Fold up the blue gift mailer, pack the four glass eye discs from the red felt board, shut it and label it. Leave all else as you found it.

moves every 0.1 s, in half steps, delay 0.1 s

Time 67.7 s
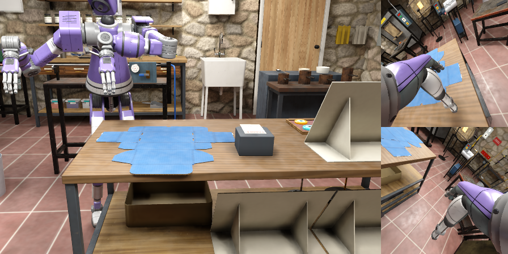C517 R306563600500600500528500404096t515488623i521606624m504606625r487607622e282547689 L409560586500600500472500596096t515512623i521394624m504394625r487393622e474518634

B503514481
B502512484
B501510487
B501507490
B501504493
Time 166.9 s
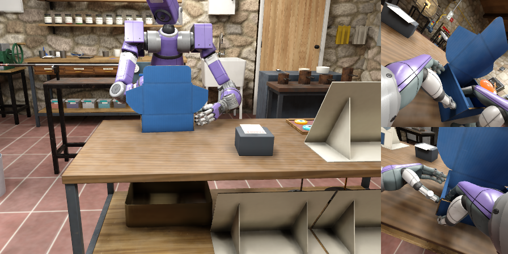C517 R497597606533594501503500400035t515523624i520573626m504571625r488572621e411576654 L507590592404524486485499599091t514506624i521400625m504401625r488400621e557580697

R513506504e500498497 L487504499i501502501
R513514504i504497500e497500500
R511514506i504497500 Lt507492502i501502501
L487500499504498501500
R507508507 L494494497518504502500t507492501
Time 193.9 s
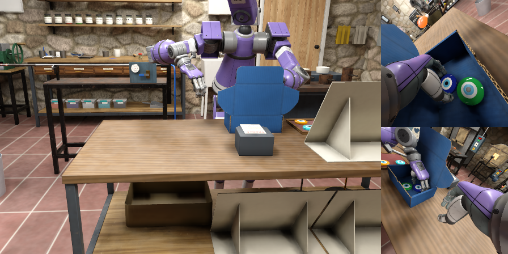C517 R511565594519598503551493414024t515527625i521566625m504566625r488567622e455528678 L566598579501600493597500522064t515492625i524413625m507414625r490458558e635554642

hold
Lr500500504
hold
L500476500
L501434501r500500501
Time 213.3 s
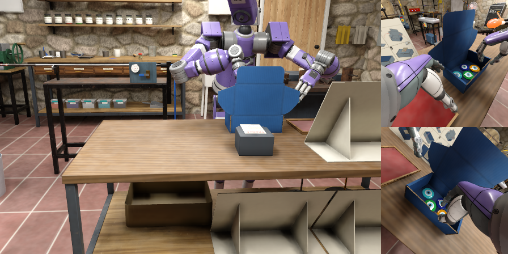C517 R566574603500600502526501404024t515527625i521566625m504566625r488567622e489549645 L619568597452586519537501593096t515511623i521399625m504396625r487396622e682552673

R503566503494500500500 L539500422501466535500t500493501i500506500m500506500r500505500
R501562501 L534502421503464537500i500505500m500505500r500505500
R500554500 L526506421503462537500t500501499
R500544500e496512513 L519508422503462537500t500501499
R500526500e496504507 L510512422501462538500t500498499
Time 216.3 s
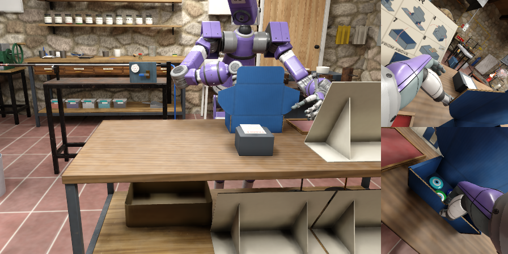C517 R566593603500599512526511404000t515541624i517554625m504552624r488549622e490555649 L613574555411537475473500596076t515499625i521408625m504408625r488407622e659567664

Rr501494497 L500500503
R499506501r501495497 L500496528e524506524
R500510500 L500490554500496500500
R500510503 L500486562500494500500
Rm501495498r500498499 L498484555500494500500
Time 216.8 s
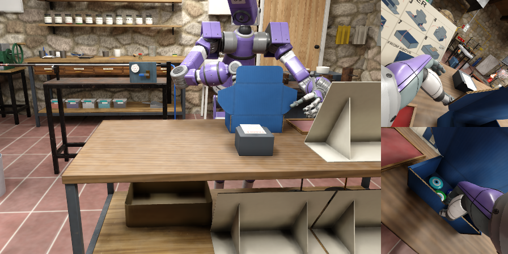C517 R566593603500599512526511404000t517540624i521553625m504550624r488547621e490555649 L613572564412538473470500596074t515497625i521408625m504408625r488407622e665570672

R500510503501500501500 L490482544500500500500t500502499
R500510500i498483492m501496498 L479482535500508500500t500504499
L467484524501518501500
L459488515501524501500t501508499
Rt499531485i494486493m500498499r501498499 L453494504500526500500
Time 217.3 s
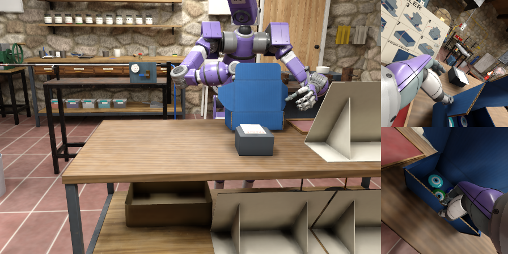C517 R566593603499599512526512404000t519537624i526551625m505548623r488545620e490555649 L607568573409538481480500598072t512495624i521408625m504408625r488407622e667569675

L451500493499524501500t504509499
L452506486500516500500t504507500
Ri500483492 L456508481500508500500t503504500
L458510480500502500500t503501500
L463510480500498500500
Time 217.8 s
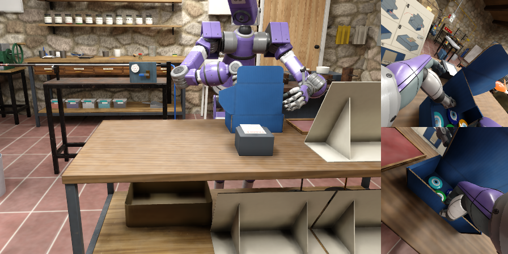C517 R566593603499599512526512404000t518539624i526552625m504550624r488546621e490555649 L595569570408537493492500600081t516504624i521408625m504408625r488407622e661569667

Ri494484493 L476506487500496500500t501498501
Lt500497501
Lt499496501
Lt499495501
Rt496530485i492483492m500498499r500497498 Lt499498500i500503500m500503500r500503500
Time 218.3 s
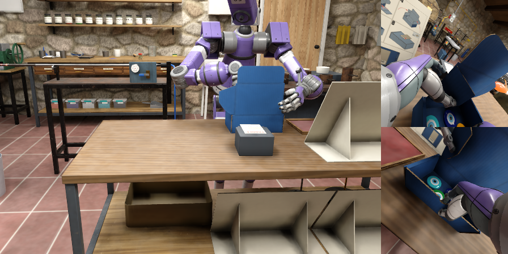C517 R565593603499599512525512404000t520539624i528552625m504550624r488546620e490555649 L592569568408537492491500600079t516502624i521408625m504408625r488407622e659569666

L500502497t499499500i500509500m500509500r500508500
L500504497t499500500i500512500m500512500r500512500
Rt499529486r502495497 Li500512500m500512500r500512500
L499502499i500512500m500512500r500512500
Li500512500m500512500r500512500
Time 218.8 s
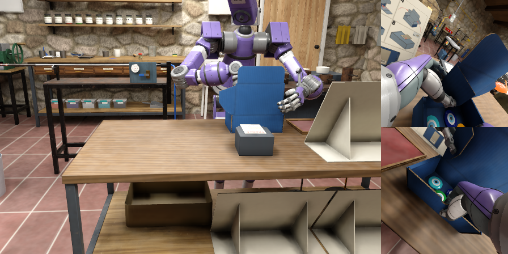C517 R566593603500599512526512404000t516540624i519553625m504551624r488547620e490555648 L592570568408537491491500600065t516503624i521423625m504423625r488423622e658569666

Li500512500m500512500r500512500
Rr500496498 Li500512500m500512500r500512500
Lt500496501i500501500m500499500r500505500
Lt500491501i500500499m500497499
Rt500528486r501495497
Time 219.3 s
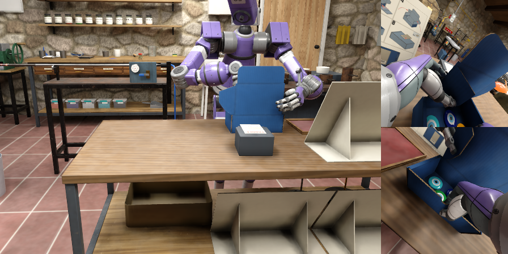C517 R566593603500599512526512404000t516540624i519553626m504551624r488547620e490555649 L592570568408537491491500600052t516502625i521435625m504434625r488436622e658569666

Lt499490500i500503499m500502499r500502500
Lm500503500
Lt499494500
Lt499494500i500503500m500503500r500503500
Lt500494500i500503500m500503500r500504500
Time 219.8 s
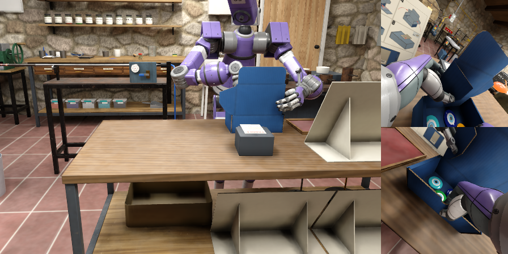C517 R566593603500599512526512404000t516540623i519553625m504551624r488547620e490555649 L592570568408537491491500600042t516493625i521438624m504435624r488438622e658570666

Lt500494500i500503500m500503500
Lt500492499i500504500m500505500r500505500
Lt499492499i500505500m500505500r500505500
Lt499492499i500505500m500505500r500505500
Lt500492500i500505500m500505500r500505500
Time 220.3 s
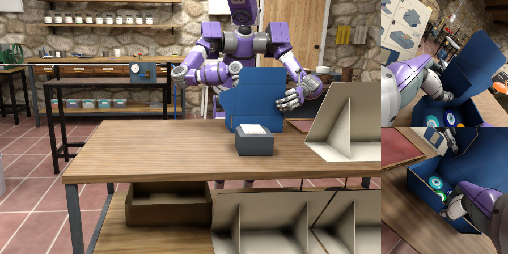C517 R566593603500599512526512404000t516540623i519553625m504551624r488547620e490555649 L592570568408537491491500600029t515486624i521444624m504442624r488446622e658570666

Lt500492500i500505500m500505500r500505500
Lt500492499i499505499m500505500r500505500
Lt500490499i499507499m500505500r500505499
L499502499t500489498i499508498m500505499
Lt500489499i500508498m500505499
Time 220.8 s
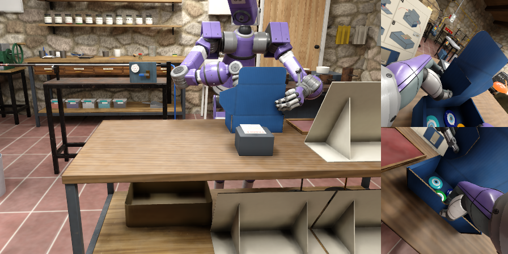C517 R566593603500599512526512404000t516540624i519553625m504551624r488547620e490555649 L592570568408537491491501600014t515479624i520450625m504450624r487452622e658570666

Lt501489498i500508497m500505499r501503499
L499502499t501489498i499508497m500505499r501502499
L499504499t501488497i499508497m501505499
Rt499528486m500498499r501494497 Lt500490498i499506498
L497504500t500493499i500504499m500502500r500499500
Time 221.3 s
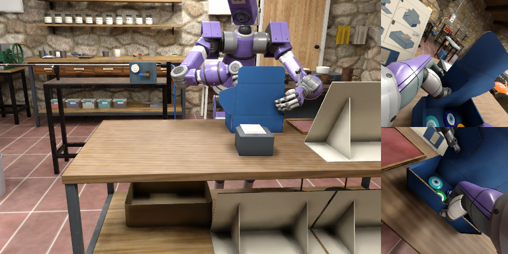C517 R566593603500599512526512404000t516540623i519553625m504551624r488547620e490555649 L592570568408537491491501600004t516474623i521455624m505455624r488454621e658570666

Lt500495500i500502499m500501500
Lt499496500i500501500
L496504499t500497500i500499500m500500501r499498501
Lt499498499
L496506499t499499500i500499500
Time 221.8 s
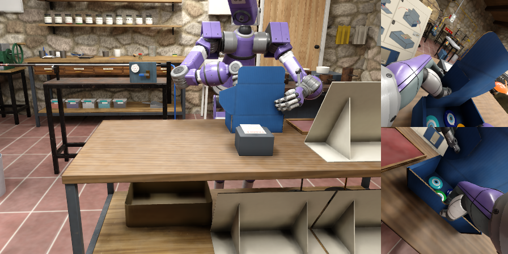C517 R566593603500599512526512404000t515540623i519553626m504551624r487547620e490555649 L592570568408537491491500600006t515475624i521454624m504454625r487452621e658570666

L496504499m500500499
Rr502493496 L496504499t499499500
Lt500499500
hold
L497502497501500501500
L497504494507500501500
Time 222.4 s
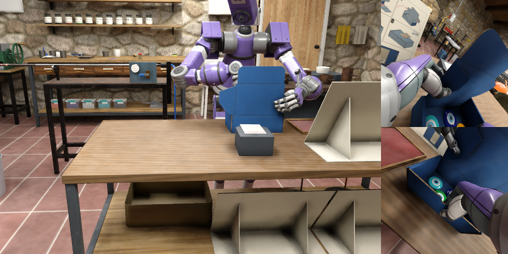C517 R566593603500599512526512404000t515540623i519553626m504551624r488547620e490555649 L591571568408537491491500600007t515476624i521454624m504454625r487452622e658570666

L499504493513500501500
L497502491516500499500t500499500m500500501
L497504491516500499500
L499504490516498502500
Rt498528487m500498500 L500504492516498502500
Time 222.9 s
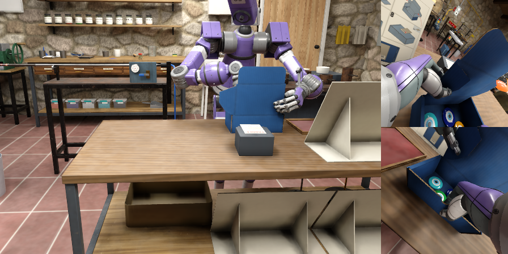C517 R566593603500599512526512404000t515540623i519553626m504551624r488547620e490555649 L591571567407538496491488599008t515476625i521454624m504454626r487452622e657568662

hold
L499502496503500500500
hold
hold
R497506500t498521491i501486494r501495497 L497500503497500500500
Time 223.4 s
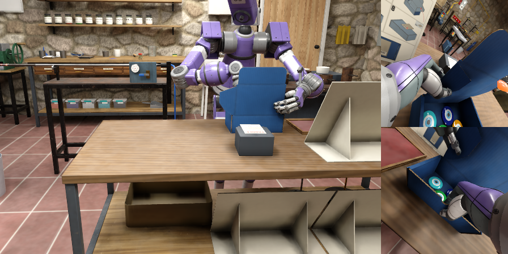C517 R567593603500599512526512404000t515540624i519553626m504551625r488547620e490555649 L591572566407537498491483598008t515477625i521454624m504454626r487452622e657567661

R497504500t499507498i501495499m500499500r500498499 L497498508494500500500i501495502m500494500r500495501
R497500500t500499500i499500500m500501500r500501500 L497496511493500499500i501485503m500488501r500485501
R499492501i498501500m500502500 L497496511493498499500i500482502m500480500r500483500
R499466501t499499499i499502499m500502499r500502500 L499496513494498500500i499483500m500483500r501488499
R499438501t499498499i499502499m500503499r500502500 L500496511494500500500r500492499
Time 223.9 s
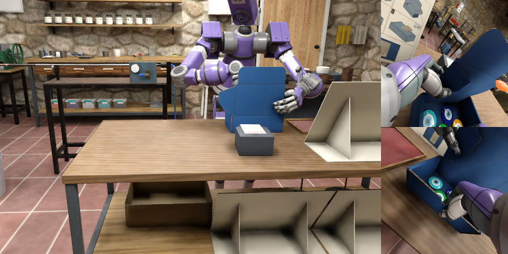C517 R566592604500599513526512404002t516538624i519556626m503553625r488548621e490554648 L590571569407538495490488599023t515476625i521439626m504438626r487437622e658569664

R501424501t500494500i500505499m500507500r500508500e502464476 L503498511493500499500t501498499i500495499
R496426501500500497500t500489501i501511499m500512501r500514501 L503498511492500500500
R462438496500506486500t500485501i502516499m500516501r500518501 L503500509493498501500t501498500
R427452491499512473500t500483500i501517500m500516500r500519501 L501500507494498500500t501498500
R407464485499514465500t500482500i501516501m500517500r500519500 L501500507494500500500
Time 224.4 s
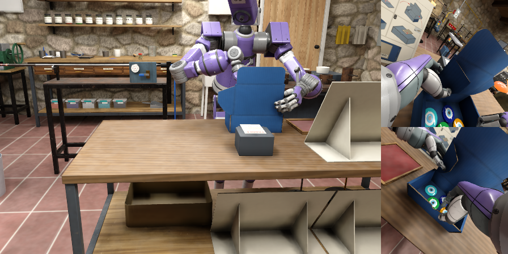C517 R561574603507599512524510403029t515525625i520570625m503568625r488565621e482547649 L591570571408537492489494599029t515475624i521431625m504432626r487432621e659570668

R404470480499514462500t500482500i501516501m501518500r500521500 L506500506493500499500
R403480470499514462500t500484500i501515500m501517500r500518500 L507502504493500499500
R405488464499514465500t500490500r500512500 L508502503494498500500
R404496457499514465500m500505500 L517502503
R408500453499514467500e461470555 L528500500
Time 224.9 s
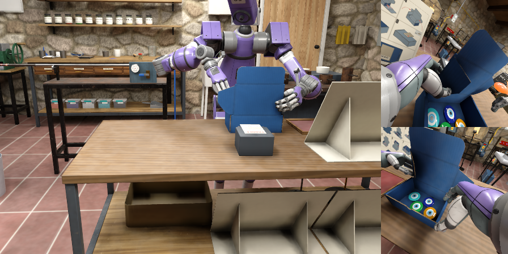C517 R537567596540591507514502401075t515502625i521592625m504592625r488592622e462540671 L593570572408537489488500599028t515474624i521431625m504431626r487432621e661571670

R408502450499514467500 L542500500
R414504447497514466500 L552500502
R431506447497516460500 L566500505t499500500
R452506446497518458500 L579498509500502497500e542480520
R478510432497518458500 L583498533499506482500t500501500e562468531
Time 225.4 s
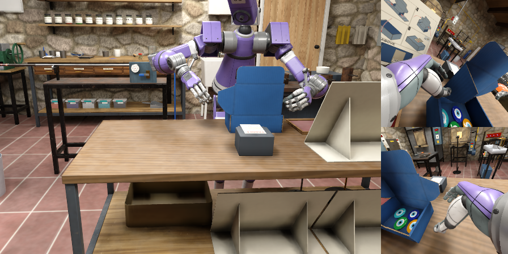C517 R517567582569572499500498400077t515501625i521592625m504592625r488593622e459540677 L607570573408538489488500599028t515474624i521431625m504431626r487431621e669568674

R499512419499518462500 L570498557499508462500t500501500
R516514411499516465500 L528494577499510450500
R523514407499514467500 L481490586499512445500
R527514408497512472500 L450488592499512445500
R529512415499510476500 L440488590499512448500
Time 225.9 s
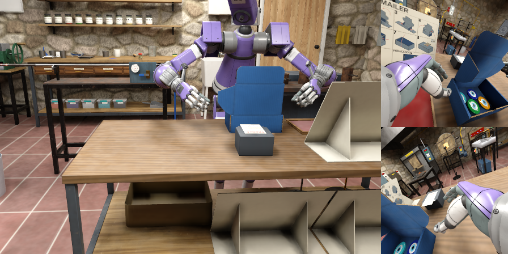C517 R519569559588546487486499401077t515501625i521592625m504592625r488593622e475554662 L615570591428569495497504600029t515475624i521431625m504431626r487431621e684557682

R522508445499506484500 L422492574499512448500
R510502479 L405496549500512446500
R503500497 L390496525500512446500
L383500509499512448500
L384516499497510449500
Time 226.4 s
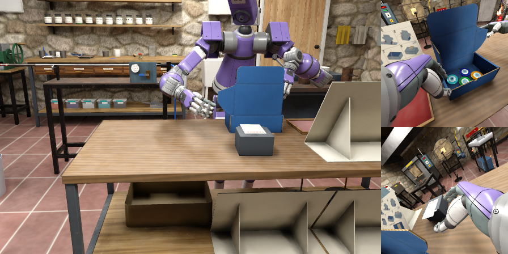C517 R522570550591537484482500402077t515501625i521592625m504592625r488593622e482556656 L593570605469595499509504600029t515475624i521431625m504431626r487431621e667558660

L398536494499510453500
L434556495500508466500
L467570498499504479500
L492582500499502490500e496522516
L500580500
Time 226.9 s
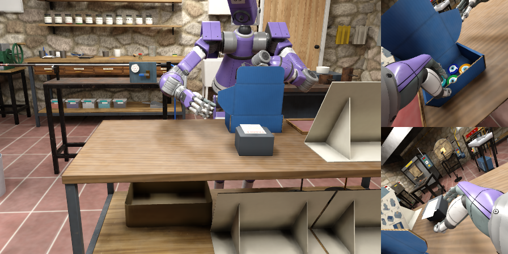C517 R522570550591537484482500402077t515501625i521592625m504592625r488593622e482556656 L576583604500600499516501599029t515475624i521431625m504431626r487431621e649560651

L503554500
hold
hold
L499500501
Lt500498500i500502500m500504499r500502500
R506502500 Lt500496500i500504500m500506499r500505500
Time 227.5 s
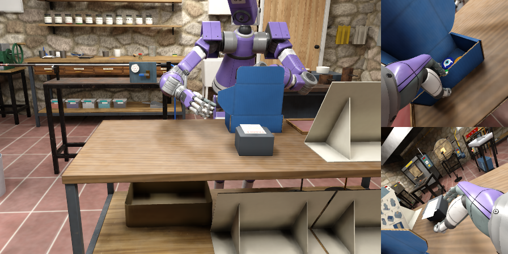C517 R522570550591537484482500402077t515501625i521592625m504592625r488593622e482556656 L576592604500600499516501599029t515475624i521431625m504432626r487432621e650562653

R511504503500502500500 L500500500500502500500t500496500i500504500
R516504504 Lt500496500i500505500m500505500r500505500
R513504504 L500500500500502500500t500496500i500505500m500504500r500505500
R514506503 Li500505500m500504500r500505500
R514506503 L500500497501502501500t500496500i500505500m500504500r500505500
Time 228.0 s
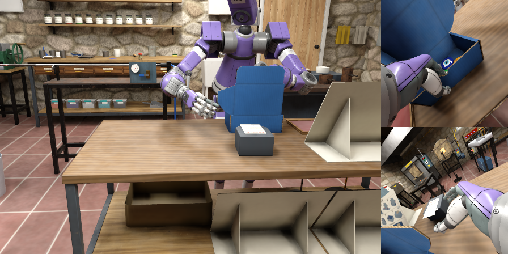C517 R525571550591537483482500402077t515501625i521592625m504592625r488593622e482557657 L576592604500600499517501598016t515469624i521437625m504439625r487438621e650562653

R516504504 Lt500496500i500505500m500504500r500505500
R516504504e493498504 L500500500500502500500t500496500i500505500m500504500r500505500
R513506504500502500500e493498504 Lt500496500i500505500m500504500r500505500
R513504504 Lt500496500i500502500m500504500r500505500
R514504503 L500502500500502500500t500496500i500500499m500504500
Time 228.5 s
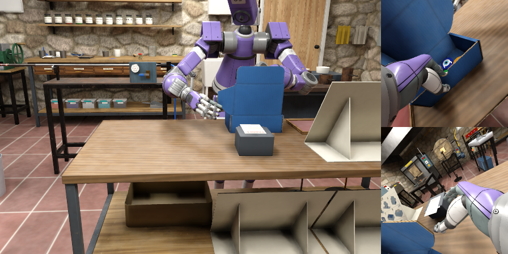C517 R529573551591537482481500402077t515501625i521592625m504592625r488593622e481557658 L576592604500600499519501598004t515463624i521444626m504446625r487447622e650562653

R514506503 L500504500503502500500t500496500i500500499m500503500
R516504504 L499508499514502500500t500499500i500503499m500499500r500502500
R514504503 L500510497525500500500t501489496i499510497m500503498r500503500
R507504501 L499508499520500500500t502478490i499516494m500506496
Lt503472485i499519492m501509495
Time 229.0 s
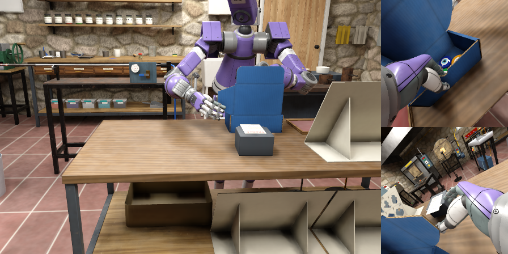C517 R533574552591537482481500402077t515501625i521592625m504592625r488593622e482558659 L576593604500600509520491598000t516460624i521444625m504447625r487451622e649561652

Lm501508496
Li496518492
L500502500t498471486m500505498
hold
R496498518500504500500 L500504500
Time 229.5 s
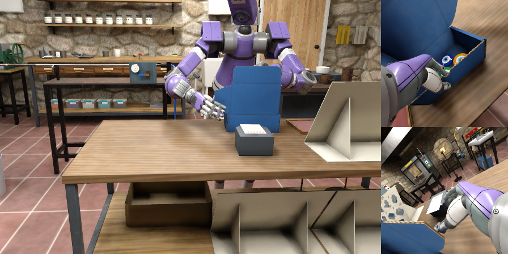C517 R533574552591537482481500402077t515501625i521592625m504592625r488593622e482558659 L576593604500599512520488597000t519461624i528448625m505451624r487452622e649561651

R488494554501506501500 L500510500
R484488572501508501500 L500512500
R488484565500508500500
R504484550 Li492516492m500504498
R515482541501496499500
